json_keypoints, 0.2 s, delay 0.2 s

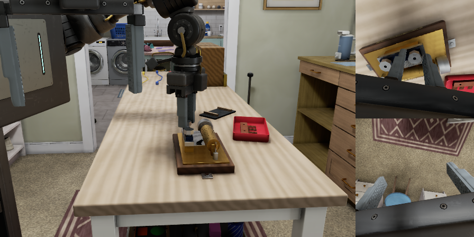R 500 -291 240, 0 0 -100, 71 71 0, 110. L 499 118 79, 0 0 -100, 17 99 0, 31. Camera 700 -572 307, -29 91 -30, 95 31 0
{"right": {"points": [500.4, -291.1, 359.9, 454.6, -336.8, 239.8, 546.3, -244.8, 240.1]}, "left": {"points": [498.8, 117.2, 198.9, 503.2, 142.8, 79.0, 494.5, 92.6, 78.8]}}

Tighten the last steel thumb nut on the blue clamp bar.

{"right": {"points": [500.3, -291.3, 359.8, 454.6, -337.0, 239.7, 546.3, -244.9, 240.0]}, "left": {"points": [498.5, 117.7, 199.1, 501.6, 135.4, 79.1, 495.3, 101.0, 79.0]}}
